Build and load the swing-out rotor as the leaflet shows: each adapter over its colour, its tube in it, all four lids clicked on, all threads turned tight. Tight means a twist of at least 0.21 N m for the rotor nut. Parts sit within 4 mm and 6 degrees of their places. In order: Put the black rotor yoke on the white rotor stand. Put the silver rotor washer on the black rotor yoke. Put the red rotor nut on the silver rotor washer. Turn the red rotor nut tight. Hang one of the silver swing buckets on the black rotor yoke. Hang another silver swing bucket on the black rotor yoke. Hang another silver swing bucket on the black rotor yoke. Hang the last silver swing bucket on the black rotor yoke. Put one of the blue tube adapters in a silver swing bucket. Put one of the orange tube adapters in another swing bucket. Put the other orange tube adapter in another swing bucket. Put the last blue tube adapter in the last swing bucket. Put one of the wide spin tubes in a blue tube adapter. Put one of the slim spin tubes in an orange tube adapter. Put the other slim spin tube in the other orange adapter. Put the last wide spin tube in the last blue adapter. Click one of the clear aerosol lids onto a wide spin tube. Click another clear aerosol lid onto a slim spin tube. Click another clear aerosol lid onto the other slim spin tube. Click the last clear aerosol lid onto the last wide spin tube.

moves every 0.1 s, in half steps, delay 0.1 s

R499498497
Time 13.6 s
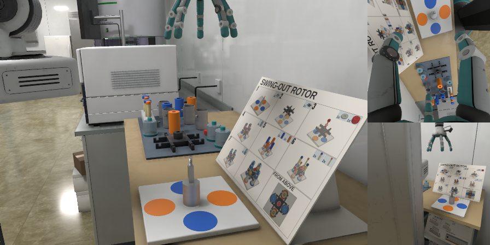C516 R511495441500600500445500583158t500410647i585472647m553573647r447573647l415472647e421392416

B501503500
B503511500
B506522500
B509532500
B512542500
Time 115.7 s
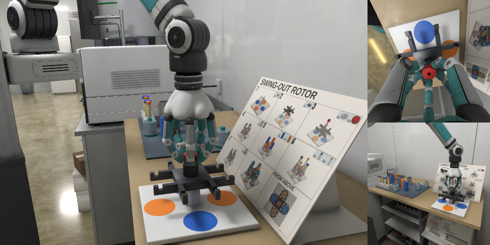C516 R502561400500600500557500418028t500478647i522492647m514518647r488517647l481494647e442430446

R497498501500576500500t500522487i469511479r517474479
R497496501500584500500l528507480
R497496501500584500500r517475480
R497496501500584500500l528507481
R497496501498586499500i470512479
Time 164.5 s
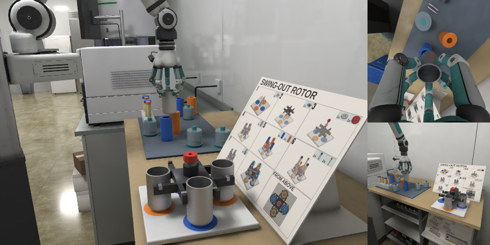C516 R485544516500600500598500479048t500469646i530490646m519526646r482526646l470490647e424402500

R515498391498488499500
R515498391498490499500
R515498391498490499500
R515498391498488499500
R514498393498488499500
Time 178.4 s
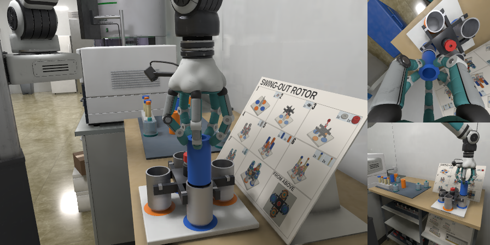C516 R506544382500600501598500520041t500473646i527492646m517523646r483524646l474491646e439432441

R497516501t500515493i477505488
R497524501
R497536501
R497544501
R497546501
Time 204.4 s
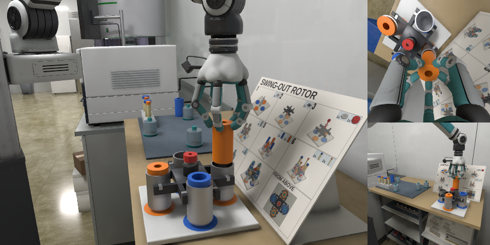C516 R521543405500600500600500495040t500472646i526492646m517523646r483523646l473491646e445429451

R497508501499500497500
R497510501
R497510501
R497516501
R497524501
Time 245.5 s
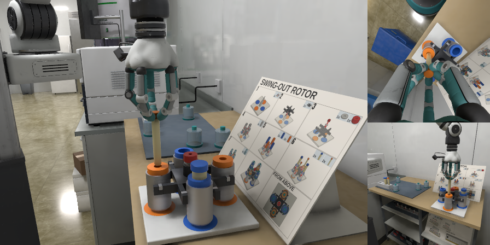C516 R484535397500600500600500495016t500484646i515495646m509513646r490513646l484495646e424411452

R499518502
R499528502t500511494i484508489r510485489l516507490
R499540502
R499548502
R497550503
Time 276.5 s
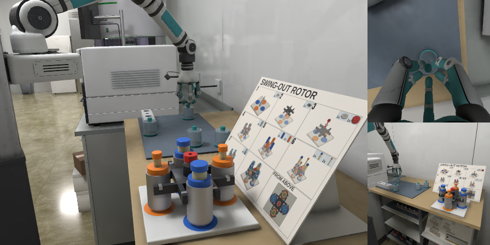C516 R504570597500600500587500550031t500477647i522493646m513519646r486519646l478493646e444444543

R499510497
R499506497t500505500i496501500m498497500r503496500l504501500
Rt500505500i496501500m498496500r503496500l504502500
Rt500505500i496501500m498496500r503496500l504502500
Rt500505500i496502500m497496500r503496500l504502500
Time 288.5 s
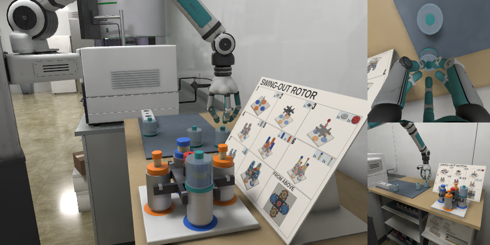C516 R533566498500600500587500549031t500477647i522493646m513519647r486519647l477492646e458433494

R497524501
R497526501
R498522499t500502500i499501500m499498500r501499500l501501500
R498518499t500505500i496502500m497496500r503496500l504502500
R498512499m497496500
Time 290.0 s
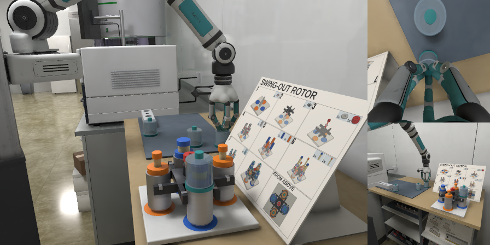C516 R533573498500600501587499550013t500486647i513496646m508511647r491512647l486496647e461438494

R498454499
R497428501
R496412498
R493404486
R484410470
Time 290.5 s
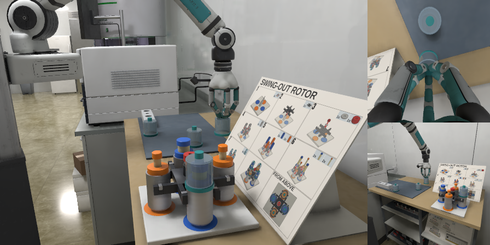C516 R533559498500600501587499550012t500486647i513496646m508511647r491512647l486496646e456429493

R473428445
R462448424
R456462413
R455470410
R455476410
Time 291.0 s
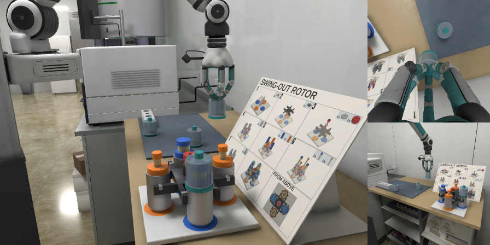C516 R525541482500600501587499550012t500486647i513496646m508511647r491512647l486496646e444416486

R454480407
R454480407i484504490l518504489
R454480407
R453480409
R453480409
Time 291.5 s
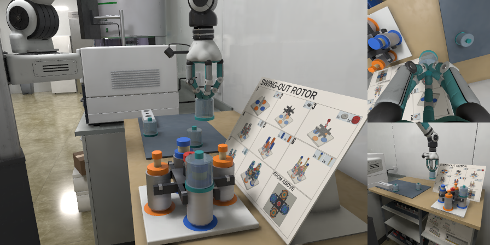C516 R513536456500600501587499550012t500486647i513496646m508511647r491512647l486496646e435410476

R454478407
R454478407
R453480409
R453480409
R453480409
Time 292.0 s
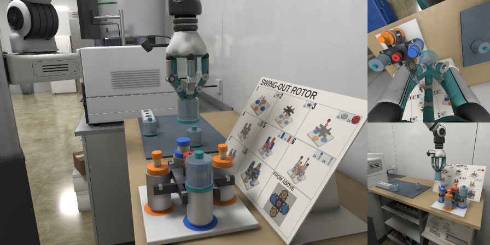C516 R500531431500600501587499550012t500486647i513496646m508511647r491512647l486496646e428407467

R455480410
R456484408500500500500
R455490410
R459512420
R466536436
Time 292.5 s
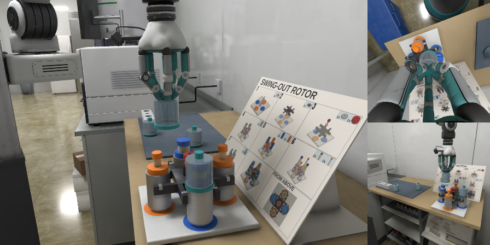C516 R488527405500600502587499550012t500486647i513496646m508511647r491512647l486496646e422407458

R480558464
R493568491
R500562504m488486489r512485488l519503488
R500544504
R498522504
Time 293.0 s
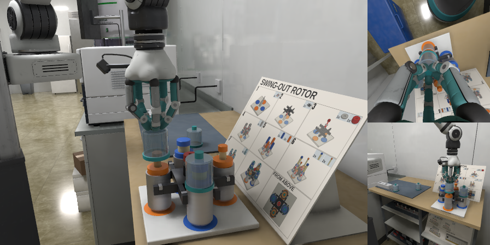C516 R484542396500600502587499550012t500486647i513496646m508511647r491512647l486495646e426414449

hold
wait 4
R499498502
hold
hold
R501506503499500502500
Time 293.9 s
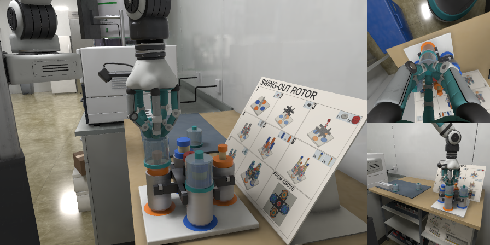C516 R484545397500600501587499550012t500486647i513496646m508511647r491511646l486495646e427415449

R501514503
R501516503499500502500
R499510502
R497510501
R497514503
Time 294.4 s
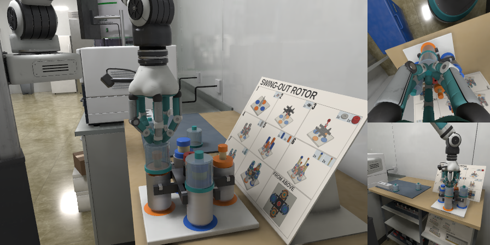C516 R484548397499600501587501550012t500486647i513496646m508511647r491511646l486495646e429417448

R497516501
R499518502
R499520502
R499524502
R499524502i483506489m488484488r511485489l517506489
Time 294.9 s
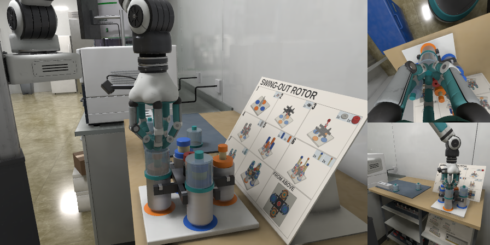C516 R484551397499600500587501550012t500486647i513496646m508511647r491511646l486495646e431419446

hold
hold
R499510502t500507497i491503495m494492495r506492495l509503495
R499500502t500499500i500499500m500499500r500499500l500499500
R499498502m500501500r500501500
Ri501500500m500501500l500499500
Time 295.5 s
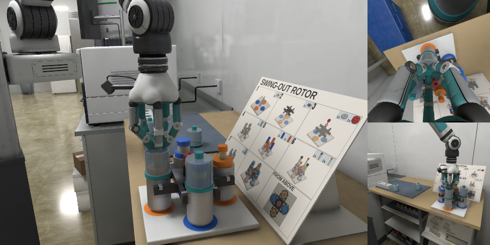C516 R484551397499600501587501550013t500486647i513496646m509512647r491512647l486496647e430419447

Rt500500499m500501499r500501499l500500499
Rt500499499i501500499m500501499r499501499l499500499
Rt500495499i504498499m503504499r497504499l495499499
R499494502t500497500i502499500m501502500r499502500l497499500
R498474504t500495500i505498500m503504500r497504500l495498500
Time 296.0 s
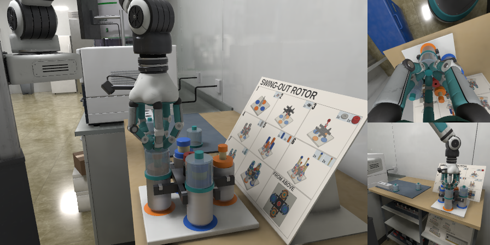C516 R484551397499600501587501550020t500482646i516495646m511514646r489515646l483495646e430419446

R501456513t500495501i505499501m503504501r497504501l496498501
R509458547
R516472580t500498500
R521490600l499500500
R523506607m500501500
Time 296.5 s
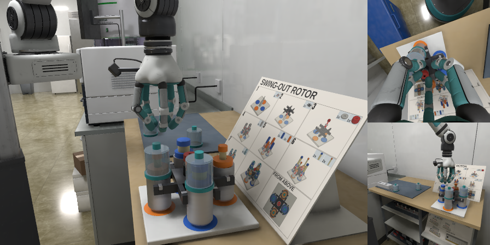C516 R487543409499600500587501550031t500476647i521493647m514518647r486519647l478493647e428412454

R523516607
R521518606
R519518605
R521520606
R521520606501500498500
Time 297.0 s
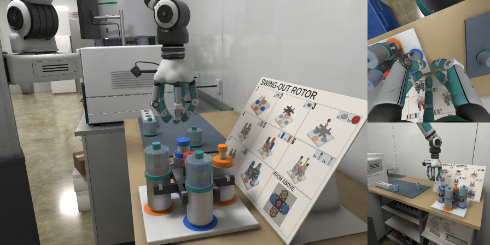C516 R494548438499600500587501550031t500477646i522493647m514519647r486519647l478493646e432410466

R519520605
R521520606
R521520606
R522520604
R520520604
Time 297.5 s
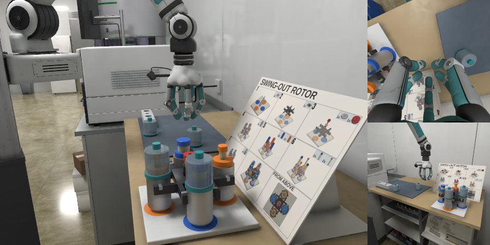C516 R500554467499600500587501550031t500477646i522493647m514519647r486519647l478493646e438411478

R520522604
R521522602501500498500
R517526594
R515528580
R511530557
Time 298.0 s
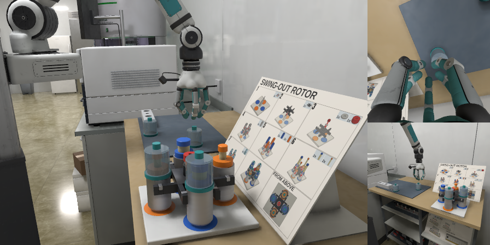C516 R506561495499600499587501550031t500477646i522493647m514519647r486519647l478493646e445416491

R506528533
R503516514
R498504504
hold
hold
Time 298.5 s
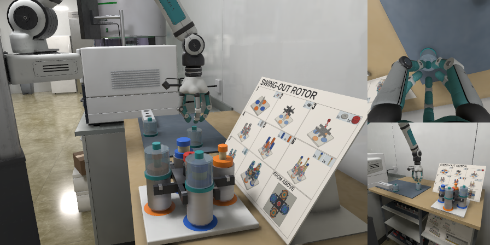C516 R508566502500600500587500550031t500477646i522493647m514519647r486519647l478493646e449420496

hold
hold
hold
R499498497
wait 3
R496512498
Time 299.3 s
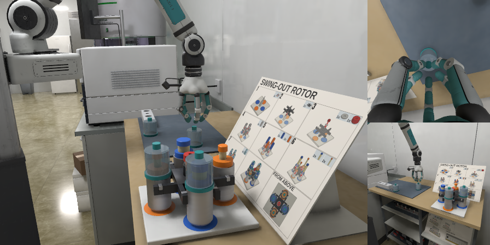C516 R508566501500600500587500550031t500477646i522493647m514519647r486519647l478493646e449420496

R496524498
R496528498
R498524499t500501500i498500500m499498500r501498500l501500500
R498518499t500504500i495501500m497495500r503496500l504501500
R498512499
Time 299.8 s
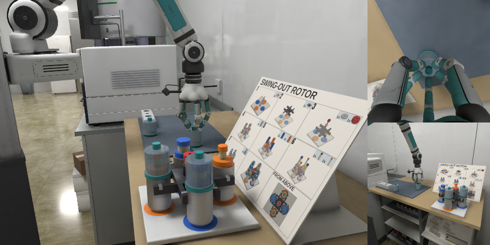C516 R507573501499600500587500550028t500478646i520493647m513518647r487518647l479493647e452424496

R498506499t500504500i495502499m497495499r503496499l505502500
Rt500504500i495502500m496495500r503496500l505502500
Rt500504500i495502500r503496500l505502500
Rt500504500i495501500m496496500r503496500l505502500
Rt500504500i495502499m495495499r504495499l500500499
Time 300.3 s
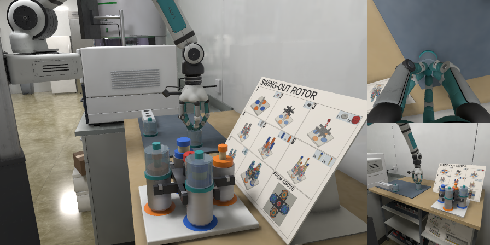C516 R508573501500600500587500550017t500483646i514495647m510513648r490513647l483495647e452425496

Rt500499500i499500499m495494499r500500499l500500499
Rt500502498i495502497m497496497r503496497l506502497
Rt500507496i488504493m493491493r507490493l514504494
R496500494t500513493i482506489m490486489r511485489l520507489
R497480492t500513493i481506488m489485488r512484488l520507488
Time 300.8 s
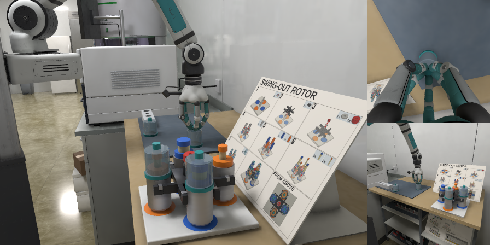C516 R508573501500600500587500550013t500485646i513496647m508511647r491512647l485495647e452425496

R499458487
R502442464r511484489
R506438438t500511494
R510440418m489485489
R512448408
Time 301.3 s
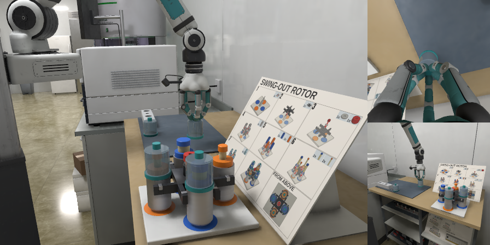C516 R509560491500600500587500550012t500486646i512496647m508511646r492512646l485495647e447418491

R512454403
R512458403
R513460401
R511460401
R511460401
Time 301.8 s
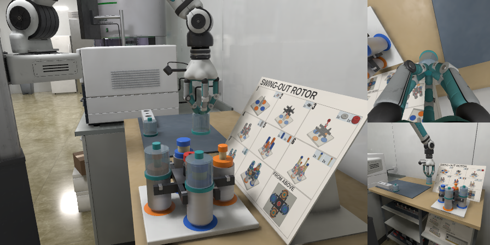C516 R513548462500600501587500550012t500486646i512496647m508510646r492512646l485495647e441414477

R513462401
R513462401
R511460401
R510460402
R510462402
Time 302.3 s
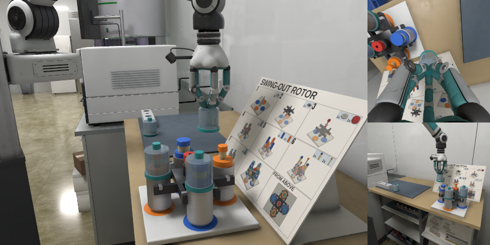C516 R516538437500600501587500550012t500486646i512496647m508510646r492512646l485495647e440415468

R511464401
R513466401m489486489r510484489l519506488
R513478401
R510496407
R504532443
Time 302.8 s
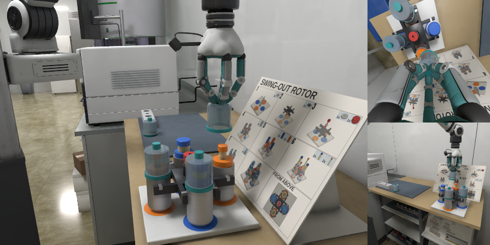C516 R520531409499600501587500550012t500486646i512496647m508511646r492512646l485495647e441421457

R501564483
R498564504499500497500
R498546504
R497522501
hold
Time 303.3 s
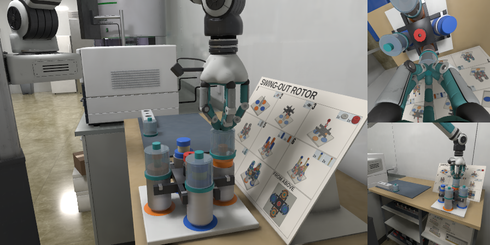C516 R520544404500600501587500550012t500486646i512496647m508511646r492512646l485495647e445430451

hold
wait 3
R497498503
hold
hold
hold
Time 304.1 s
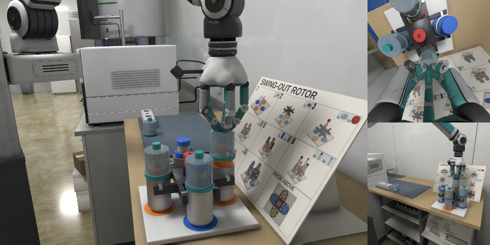C516 R520545405500600500587499550012t500486646i512496647m508511646r492512646l485495647e445430451

R498504504497500501500
R498510504
R498512504
R499510502498500499500
R497510501
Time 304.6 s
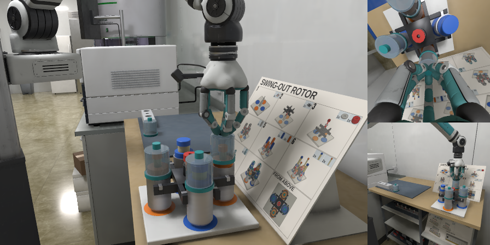C516 R520547405500600499587501550012t500486646i512496647m508511646r492512646l485495647e446431451

R497512501
R497516501t500512493i481505488m490486490r509483489
R497518501
R497520501
R497520501
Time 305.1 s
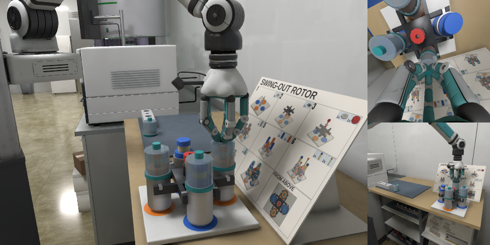C516 R521551405500600498587501550012t500486646i512496646m508510646r491511646l485495647e447433451

R496522500i482506488m489485488r512484488
hold
hold
R497508503t500506497i490503495m494492495r506492495l510503495
R497496503t500499500i499500500m499500500r500499500l500500501
R497494501i501500500m500501500r499500500l499500500
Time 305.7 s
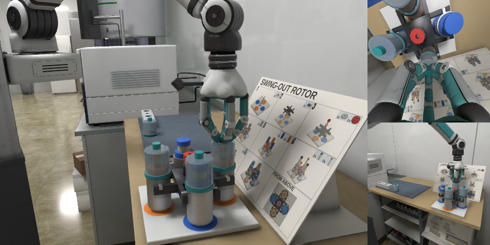C516 R521551405500600498587500550012t500485646i513496646m508511646r491512647l485495647e448433450

Rr499500500
Rt500500499i500500499m500500499r499500499l499500499
Rt500499499i500500499m501500499r499501499
Rt500495499i504498499m503504499r497504499l496498499
R497492503t500497501m502503500r499502500l499499500
R496474505t500495501i506498500m503505500r497504500l496499500
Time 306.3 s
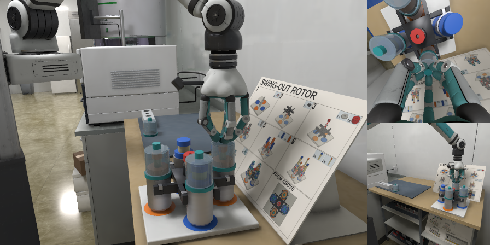C516 R521550405500600499587501550022t500480645i516494646m511514646r488515646l481494646e447432451

R492458514t500496501i506498501m503505501r498504500l496499500
R478456543r498503500
R466466572
R458484591i501500500
R455500598
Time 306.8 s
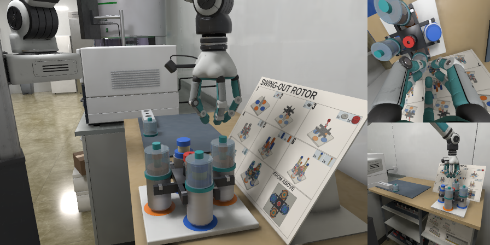C516 R516542416500600498587501550031t500477646i522492647m514519647r486519646l478493646e442423457

R454508600502500501500
R454512600
R452514599
R452514599
R455514598
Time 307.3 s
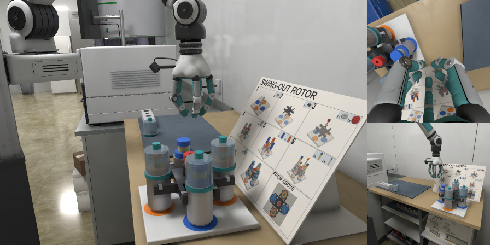C516 R504545444500600498587501550031t500477646i522493646m514519647r486519646l477493646e436412469

R455514598502500501500
R455514598
R455514598
R453514597
R452514599
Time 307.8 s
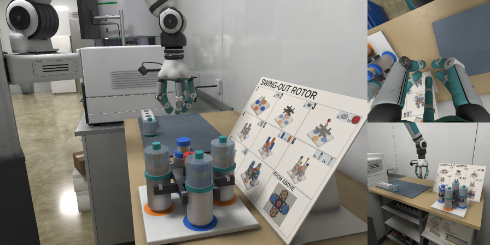C516 R492550471500600499587501550031t500477646i522493646m514519647r486519646l477493646e432406481

R455514598
R455514598
R455514598
R455514598
R456516596
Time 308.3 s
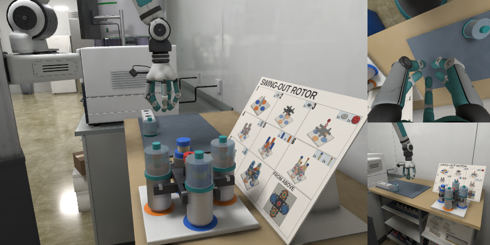C516 R480554499500600498587501550031t500477646i522493646m514519647r486519646l477493646e428404493

R456516596
R454518596504500502500
R456520595
R461522588
R466524577
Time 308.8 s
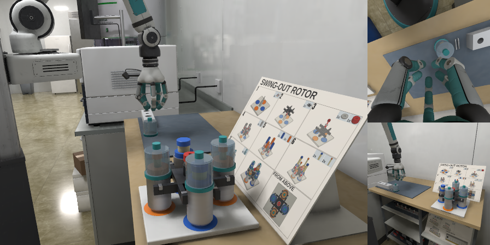C516 R468559526500600499587501550031t500477646i522493646m514519647r486519646l477492646e427405507

R473528554
R485528531
R495516513
hold
hold
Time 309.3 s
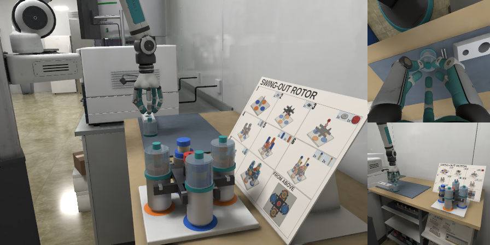C516 R463565537500600500587501550031t500477646i522493646m514519647r486519646l477492646e429409517

hold
hold
hold
R502500496
hold
R500500496
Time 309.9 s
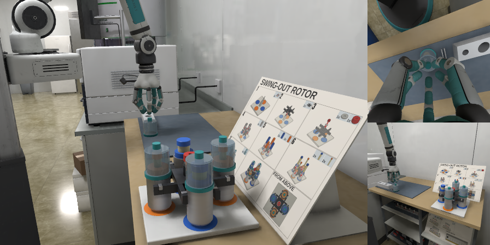C516 R463565537499600500587501550031t500477646i522493646m514519647r486519646l477492646e429409517

hold
hold
hold
R499510497
R499524497501500498500
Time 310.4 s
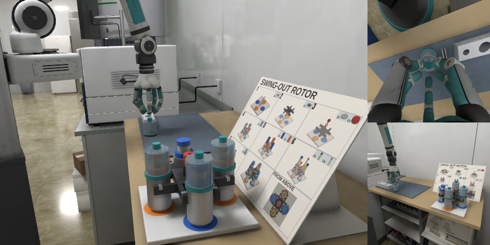C516 R463566536499600500587500550031t500477646i522493646m514519647r486519646l477493646e430409516

R501528498
R499524497t500501500i499501500m499498500r501499500l501501500
R499518497t500505500i496502500m497496500r503497500l504502500
R499512497m497496500
R499506497t500505500i495501500m497495500r503496500l505501500
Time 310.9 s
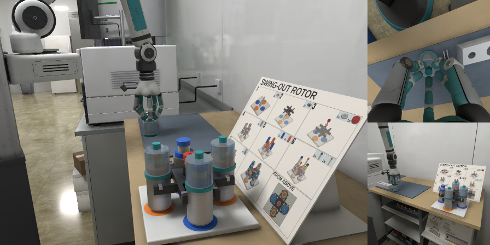C516 R464573536500600500587500550026t500479647i520494647m512517647r488517646l479494647e434413519

Rt500505500i495501500m497495500r502496500l505501500
Rt500505500i495501500m496496500r502496500l505501500
Rt500505500i495502500m496495499r503496500l505502500
Rt500500499i495502500m495494499r503496500l501500500
Rt500499500i495502500m499498500r500500499
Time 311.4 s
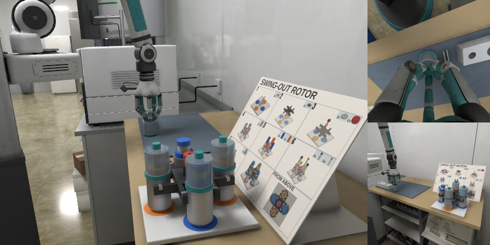C516 R464573536500600500587499550015t500485647i514495647m509512647r491513647l484495647e435414519

Rt500504498i495501497m496495497r503496497l506502497
Rt500510495i490504493m493491493r507490493l513505493
R500498496t500514493i483506488m489485488r511484489l519506489
R499480491t500514492i483506488m488484487r512484488l520506488
R502458486t500513493l519506488
R509446463
